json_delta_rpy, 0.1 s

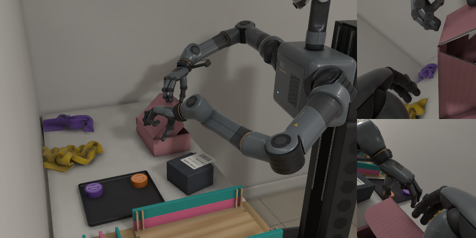R 510 -187 181, 14 33 -93, 74 59 32, 55, tips 17 11 124, 27 83 125, 6 83 124, -13 40 66. L 606 -40 122, 43 -19 -88, -56 71 -42, 70, tips 17 -4 124, 27 -90 125, 6 -90 124, -13 -40 67. Base. Camera 723 1223 736, -14 -90 -41, -99 16 0

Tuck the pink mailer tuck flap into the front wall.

{"right": {"position": {"x": 0.2, "y": 0.1, "z": -2.3}, "grip": 0.66}, "left": {"position": {"x": 10.2, "y": -6.6, "z": -17.2}, "rotation": {"roll": 1.4, "pitch": 2.6, "yaw": -1.3}}}
